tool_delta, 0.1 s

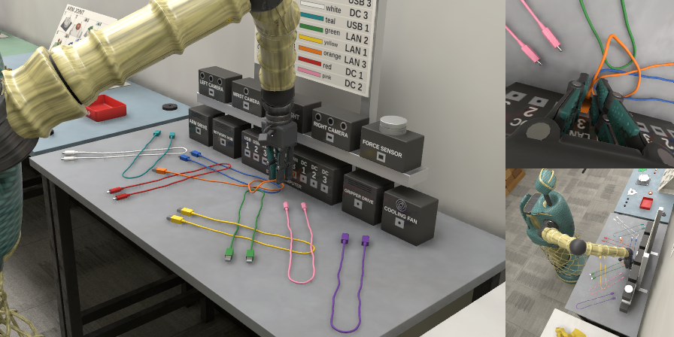R 82 696 1589, 7 100 5, -64 0 76, 15. Camera 751, 1 39 92, 100 -1 0

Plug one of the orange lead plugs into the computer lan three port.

R492500501500499500485
